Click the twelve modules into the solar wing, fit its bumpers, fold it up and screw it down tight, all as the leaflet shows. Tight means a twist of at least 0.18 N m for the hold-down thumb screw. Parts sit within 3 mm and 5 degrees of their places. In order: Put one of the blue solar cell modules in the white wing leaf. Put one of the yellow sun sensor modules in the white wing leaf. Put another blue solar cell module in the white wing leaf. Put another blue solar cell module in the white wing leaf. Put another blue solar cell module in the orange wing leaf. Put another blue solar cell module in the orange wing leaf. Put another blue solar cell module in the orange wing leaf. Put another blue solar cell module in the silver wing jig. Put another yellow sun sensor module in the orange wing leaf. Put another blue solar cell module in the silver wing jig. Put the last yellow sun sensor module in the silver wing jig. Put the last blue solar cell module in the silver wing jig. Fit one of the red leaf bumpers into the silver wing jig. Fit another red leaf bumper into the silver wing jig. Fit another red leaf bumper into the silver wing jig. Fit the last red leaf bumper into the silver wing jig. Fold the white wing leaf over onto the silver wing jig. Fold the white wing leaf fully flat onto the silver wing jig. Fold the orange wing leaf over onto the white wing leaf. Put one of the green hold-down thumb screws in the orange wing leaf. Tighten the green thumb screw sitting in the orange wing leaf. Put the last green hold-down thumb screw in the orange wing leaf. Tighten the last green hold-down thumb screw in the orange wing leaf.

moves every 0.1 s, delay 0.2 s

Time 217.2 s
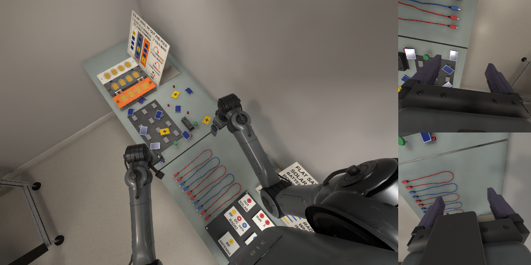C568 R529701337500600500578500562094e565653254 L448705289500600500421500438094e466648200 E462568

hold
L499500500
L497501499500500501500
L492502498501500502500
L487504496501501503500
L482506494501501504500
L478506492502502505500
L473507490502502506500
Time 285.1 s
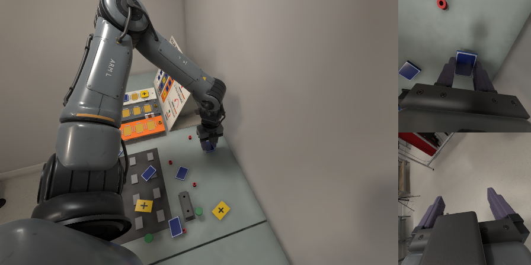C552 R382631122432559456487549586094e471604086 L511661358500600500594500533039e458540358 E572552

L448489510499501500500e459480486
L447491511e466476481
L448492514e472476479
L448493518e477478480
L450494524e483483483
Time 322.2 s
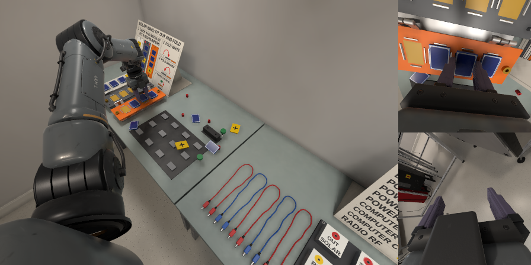C552 R382631123432559456487549586094e471603086 L426659433500600500573500568039e431555360 E572552

L500506500
L500508499
L500511499
L500512499
hold
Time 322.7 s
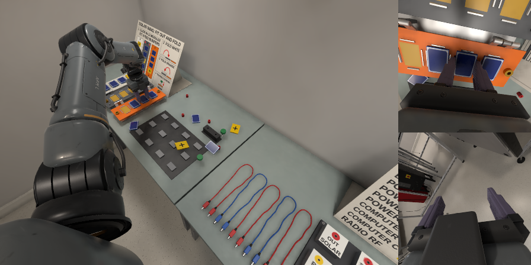C552 R382631123432559456487549586094e471604086 L426661433500600500573500568039e431557360 E572552

hold
hold
L500508500
L500505500
L500503500
L500501500
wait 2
L500501500500500501510
L500501500500500501507
L500501500500500500500
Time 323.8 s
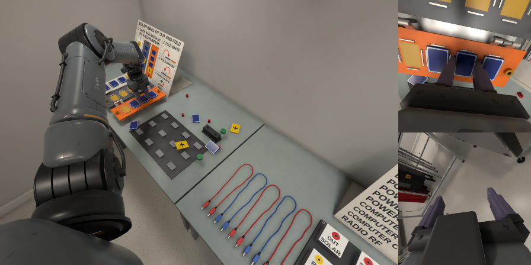C552 R382631123432559456487549586094e471603086 L426661433500600500573500568039e431557360 E572552

hold
L500495500
L500485499
L499478494500503500505
L497476483500509500500
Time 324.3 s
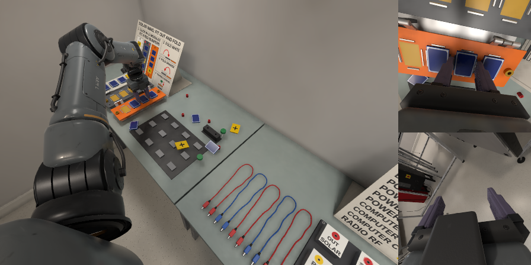C552 R382631122432559456487549586094e471603086 L426660433500600500573500568046e431557360 E572552

L494481469500515500500
L491489456500519500500
L491497449499522500500
L491500447499523500500e493465478
L492503451499523500500
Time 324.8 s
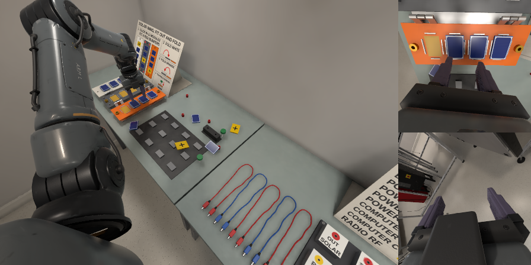C552 R382631123432559456487549586094e471603086 L424650420500600501586500551051e425538352 E572552

L492506456499522500500
L494511467500516499500
L497515481500508499500
L499514492
L500507498
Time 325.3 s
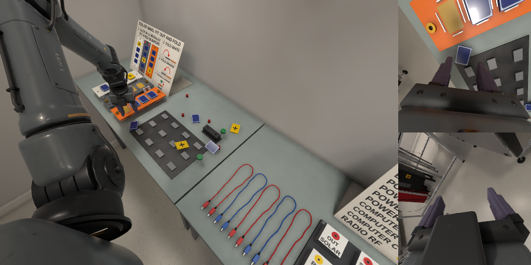C552 R382631122432559456487549586094e471603086 L419652397499600500599500516051e422525343 E572552

hold
hold
hold
L500508501498500498500
L499515502496500496500
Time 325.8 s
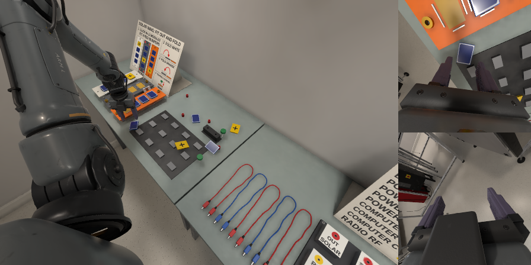C552 R382631123432559456487549586094e471604086 L419657394500600500599500512051e421527344 E572552

L499519502495500496500
L499519501496500497500
L500518500
L501516500
L501513500
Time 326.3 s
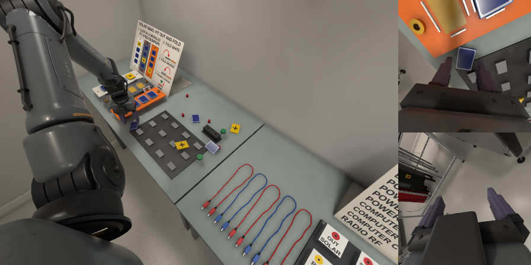C552 R382631123432559456487549586094e471604086 L418665394506600494599495512051e420534348 E572552

L500510499
L500505499
hold
hold
L500500501500500500486
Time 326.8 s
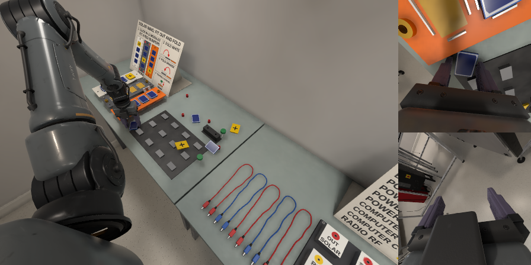C552 R382631123432559456487549586094e471604086 L419670394506600494599495512051e420539350 E572552

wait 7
L500500500500500500497
hold
hold
L500491500
L499480501
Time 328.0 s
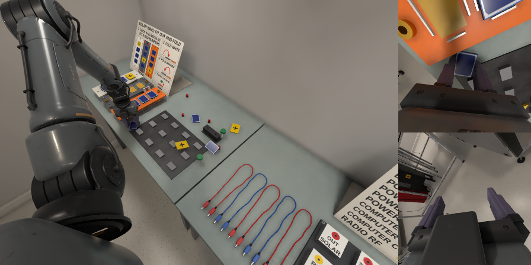C552 R382631123432559456487549586094e471604086 L419670394506600494599495512039e420539350 E572552

L498473502
L498470502
L495470506500498500500
L491473511500495501500
L484481521500487502500
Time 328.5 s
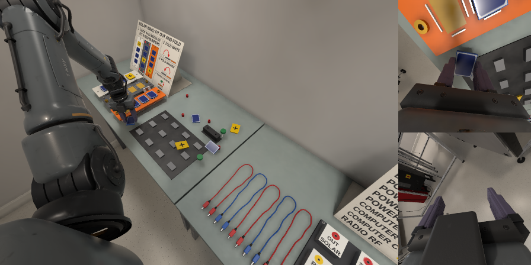C552 R382631123432559456487549586094e471604086 L418660395506600494599495512039e420531346 E572552

L477488531501479503500
L472494536501475503500
L471498538502475503500
L472501537502477503500
L473503535502480503500
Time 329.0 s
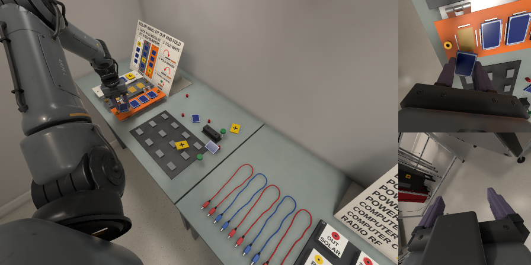C552 R382631123432559456487549586094e471604086 L408650408503600496592498540039e419533346 E571552

L479503528502486502500
L486502519501491502500
L493501510501495501500
hold
L499500500
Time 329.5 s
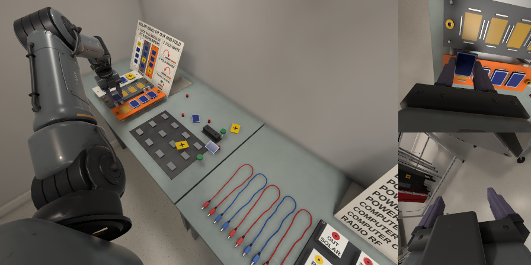C552 R382631123432559456487549586094e471604086 L396651424500600499574501567039e419547353 E572552

hold
B500501500
B496509500
B490522500
B486532499
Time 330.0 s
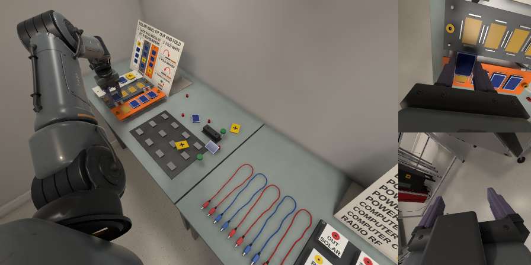C552 R382631122432559456487549586094e471604086 L395651425500600500573500568039e418548353 E571552

B486532499
B490522499
hold
hold
hold
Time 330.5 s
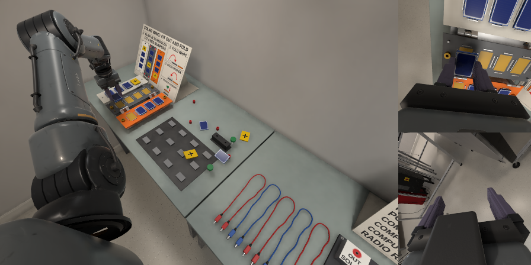C551 R382631123432559456487549586094e471604085 L395650426499600501573500568039e419548352 E572552

hold
hold
hold
hold
hold
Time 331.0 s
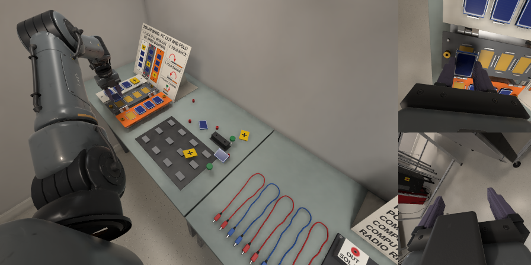C552 R382631123432559456487549586094e471604086 L395651425500600500573500568039e418548353 E572552

hold
L500499501500500500490
L500500500500500500490
L500501499500500500490
hold
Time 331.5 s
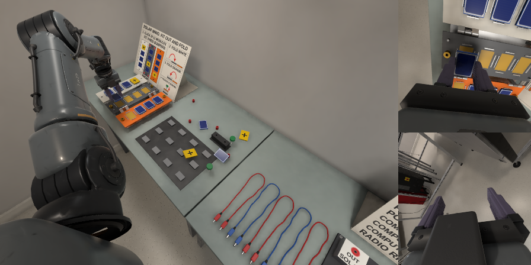C552 R382631123432559456487549586094e471604086 L395651425500600500573500568039e418548353 E572552

hold
L500505501
L500513501
L500517501
L499516501
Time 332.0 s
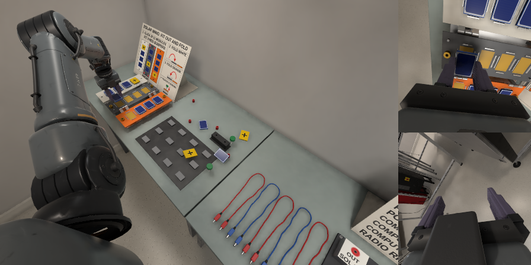C552 R382631123432559456487549586094e471604086 L395652425500600500573500568039e418549353 E572552

L499513501
L500510501
L500508501
L500507500
L500507500
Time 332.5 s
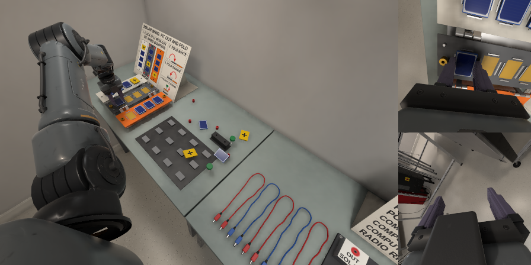C552 R382631123432559456487549586094e471604086 L395660425500600500573500568039e418555355 E572552

L500510500
L500511500
L499511501
hold
hold
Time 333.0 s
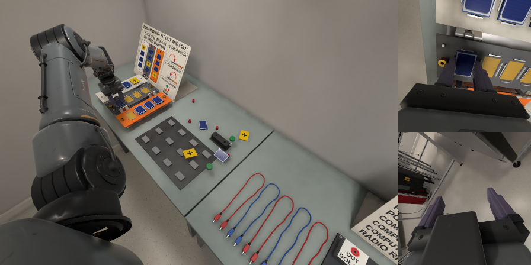C552 R382631123432559456487549586094e471604086 L395661425500600500573500568039e418556355 E572552

L500509501
L500505501
L499503501
L499501501
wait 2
L500500500500500500500
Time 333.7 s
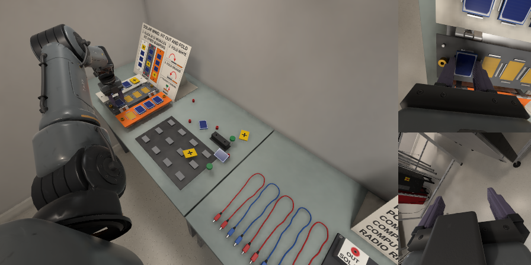C552 R382631122432559456487549586094e471604086 L395661425500600499573500568039e418556355 E572552

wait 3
L500500500500500500510
L500500500500500500507
hold
hold
L500497500
L500488500
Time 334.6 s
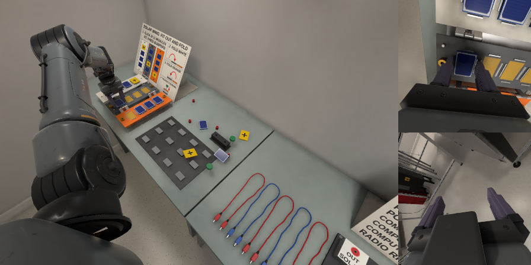C552 R382631123432559456487549586094e471604086 L395661425500600499573500568046e418556355 E572552

L503480498500502501500
L514477490500509501500
L527481481499516502500
L537489473498520502500
L543496469497523502500
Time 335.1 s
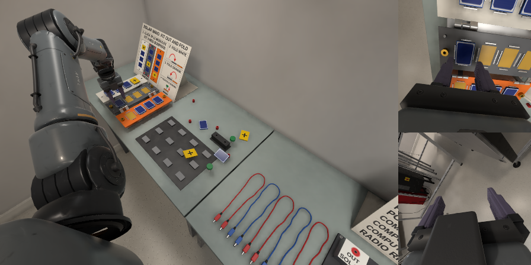C552 R382631123432559456487549586094e471604086 L399653422499600500579501561046e419547353 E572552

L545498468497524502500
L545498467497525502500
L544499467497527502500
L543500468496529502500
L543501468495528501500
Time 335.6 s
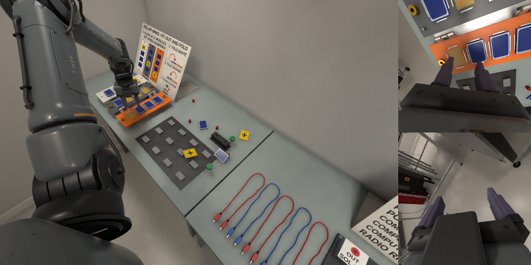C552 R382631123432559456487549586094e471604086 L423650405493600497598507520046e427530348 E572552

L544501468495527501500
L544502468495526501500
L544503468495524501500
L545504468496523501500
L545504468496522501500
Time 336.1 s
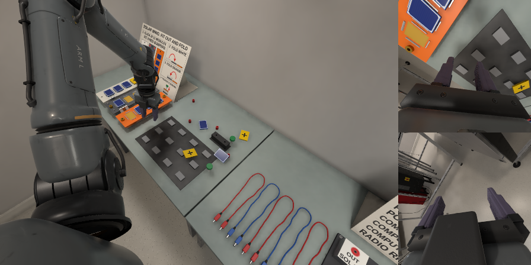C552 R382631123432559456487549586094e471604086 L447651388488599494594509468046e439521346 E572552

L544504467495520501500
L544505467495519500500e514505504
L544505468495520500500e515508506
L544505468495522500500e521508506
L544505469494523500500e520512508
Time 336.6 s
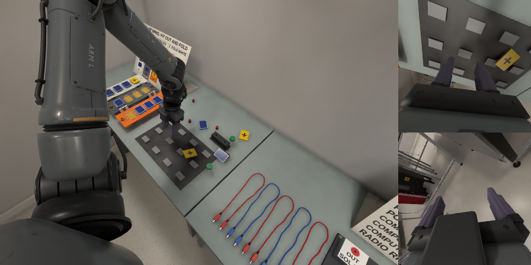C552 R382631123432559456487549586094e471603086 L471653370483598491574507433046e450520346 E571552

L540505471494521500500e522512507
L531503477495516500500e521508504
L521502484497512500500e514507503
L511501492e504506503
L502500498499501500500e500502501
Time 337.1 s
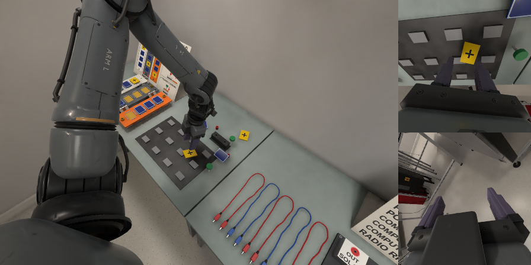C552 R382631123432559456487549586094e471604086 L492655355479597489544500410046e462525349 E572552

hold
L500500501
L500502500
L499509500
L497515499501500499500
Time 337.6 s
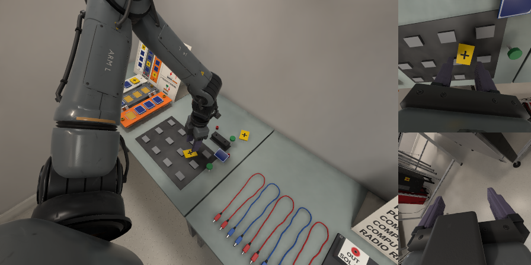C552 R382631123432559456487549586094e471603086 L493656354479597489542499409046e463527350 E572552

L496518499
L496518498
L497516499
L498513499
L498511499
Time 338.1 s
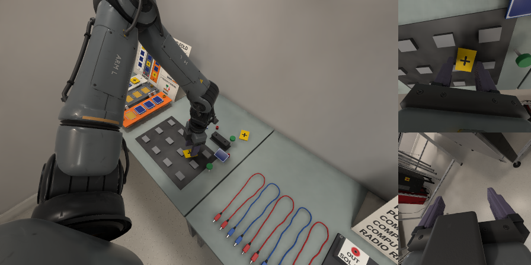C552 R382631123432559456487549586094e471603086 L492663353479597490542499409046e465532353 E572552

L498509499
hold
L499501500
L500500500500500500491
hold
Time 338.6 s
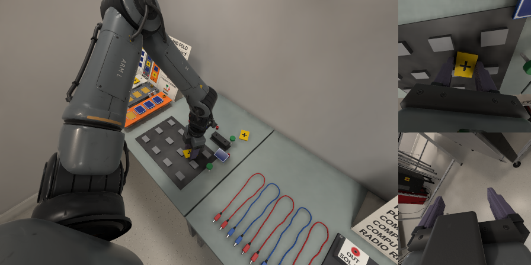C552 R382631123432559456487549586094e471603086 L491668353480597490542499409046e466536355 E572552

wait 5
L500500500500500500497
hold
hold
L502489501
L503479503
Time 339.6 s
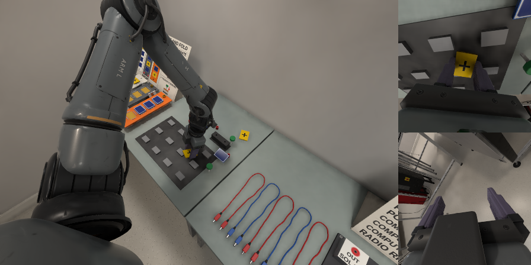C552 R382631123432559456487549586094e471603086 L491668353480597490542499409039e466536355 E572552

L499475507501495500500
L490476512503489500500
L476481519505482500500e470485494
L464488524506475500500e464488494
L458492527506471500500e462491493
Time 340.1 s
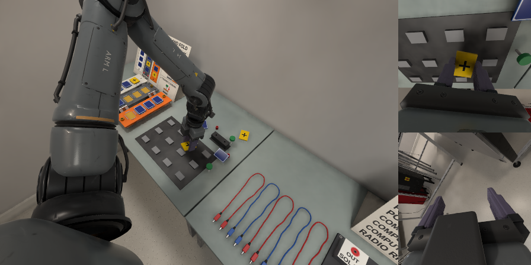C552 R382631122432559456487549586094e471603086 L488657357481598491552502414039e460529352 E571552

L456494528506470499500e465492492
L456494528506470499500
L456494528506470499500
L456494528506470499500
L456494529505470499500
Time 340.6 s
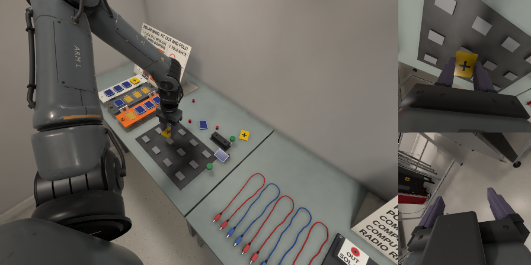C552 R382631122432559456487549586094e471603086 L468654370487599493586508450039e440524348 E572552

L456495529505471499500
L456496528504472499500
L456497528504472498500
L457498528504470498500
L459499526503469498500
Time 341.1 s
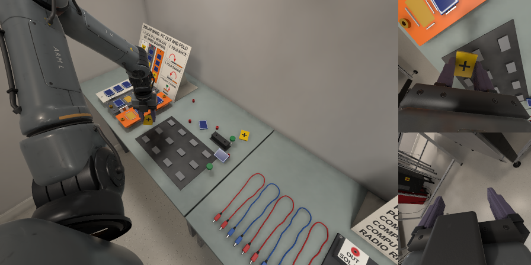C552 R382631122432559456487549586094e471604086 L441651387493600496599507510039e427523343 E572552

L462501525503470498500
L465505523503472498500
L470509519502476498490
L480514512501486499490
L490516506501495499490
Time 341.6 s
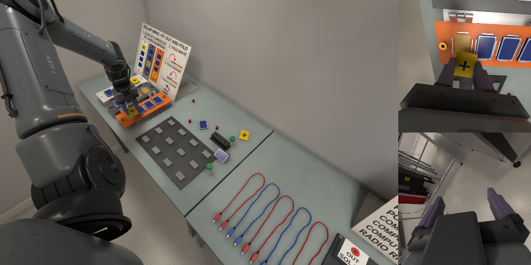C552 R382631123432559456487549586094e471604086 L420652401499600499579501562039e417529343 E571552

L497511503
hold
hold
hold
hold
hold
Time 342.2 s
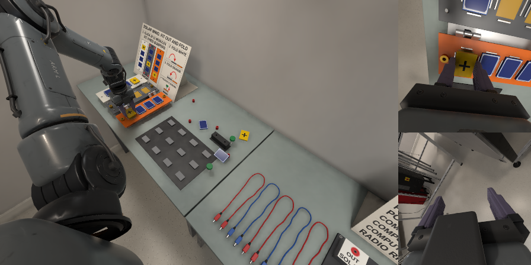C552 R382631123432559456487549586094e471604086 L416657404500600500573500568039e414535345 E572552

L500503500500500501500
L499507500
L499509499
L499508500501499500500
L500507500
L500507500
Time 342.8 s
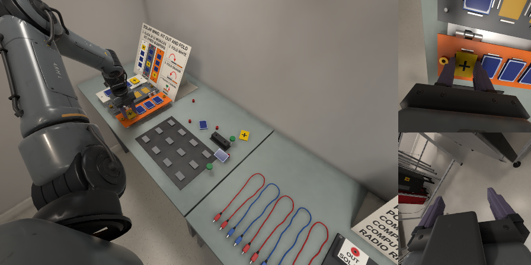C552 R382631123432559456487549586094e471604086 L415660403500600500573500568039e415536346 E571552

L500507500
L500509499
L500510499
hold
L500511499
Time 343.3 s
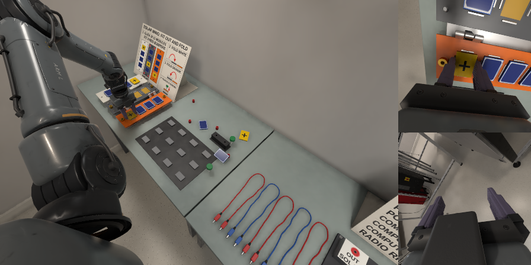C552 R382632123432559456487549586094e471604086 L415661404500600501572499569039e414538346 E571552

L500510500
L500507500
L500504500
L500502500
L500501500
L500500500
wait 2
L500500500500500501510
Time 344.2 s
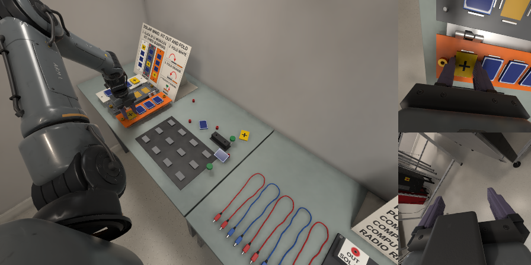C552 R382631123432559456487549586094e471604086 L415661404500600501572499569039e414537346 E572552

L500500500500500501507
hold
hold
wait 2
L500495500
L500485500
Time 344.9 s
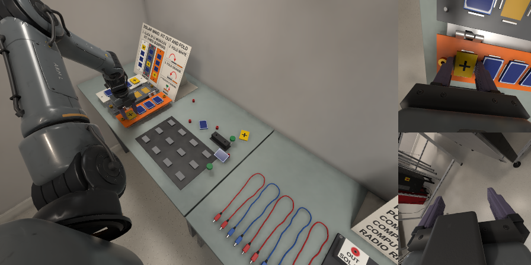C552 R382631122432559456487549586094e471604086 L415661404499600501572500569047e414537347 E572552

L507478499500502500505
L520478498500505500500
L534483497499508500500
L545490496499509500500
L550497496500511500500
